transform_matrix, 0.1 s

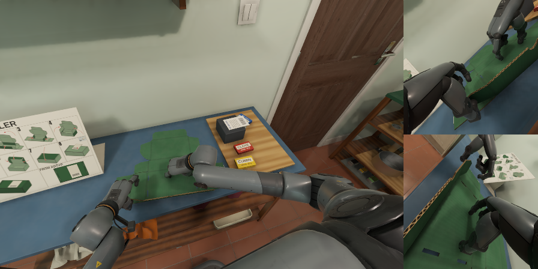R 503 -75 800, 29 -8 -95, 37 93 4, 45, tips 17 4 122, 27 88 123, 6 44 75, -13 40 67. L 478 117 819, 31 -12 -94, -87 36 -34, 29, tips 18 -15 108, 27 -78 109, 6 -44 75, -13 -40 67. Base. Camera 121 -29 1448, 64 -25 -73, -37 -93 0
right matrix: -0.882 0.367 0.295 0.503 0.360 0.929 -0.079 -0.075 -0.303 0.037 -0.952 0.800; gripper: 0.045; thumb: 0.017 0.004 0.122; index: 0.027 0.088 0.123; middle: 0.006 0.044 0.075; ring: -0.013 0.040 0.067
left matrix: -0.380 -0.870 0.315 0.478 -0.925 0.361 -0.120 0.117 -0.009 -0.337 -0.942 0.819; gripper: 0.029; thumb: 0.018 -0.015 0.108; index: 0.027 -0.078 0.109; middle: 0.006 -0.044 0.075; ring: -0.013 -0.040 0.067
base: 0.000 0.000 0.000

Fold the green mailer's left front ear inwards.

right matrix: -0.883 0.375 0.281 0.501 0.367 0.926 -0.082 -0.077 -0.291 0.031 -0.956 0.785; gripper: 0.044; thumb: 0.024 0.004 0.122; index: 0.027 0.086 0.124
left matrix: -0.379 -0.871 0.313 0.499 -0.925 0.360 -0.120 0.101 -0.008 -0.335 -0.942 0.825; thumb: 0.017 -0.016 0.107; index: 0.027 -0.078 0.110
